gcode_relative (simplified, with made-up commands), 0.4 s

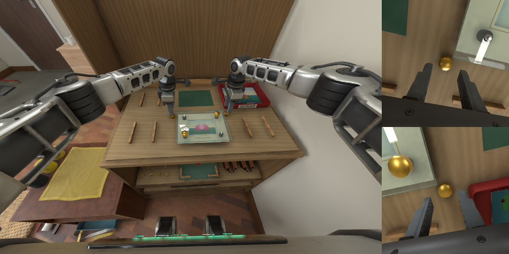R 588 -195 846, 0 0 -100, 100 4 0, 40. L 577 85 846, 0 0 -100, -100 -4 0, 40. Base. Camera 116 -2 1274, 63 -1 -78, -2 -100 0

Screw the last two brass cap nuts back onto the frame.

T1 G91 G1 X0.0 Y-0.3 Z-20.6
T2 G91 G1 X-0.8 Y0.3 Z-20.6
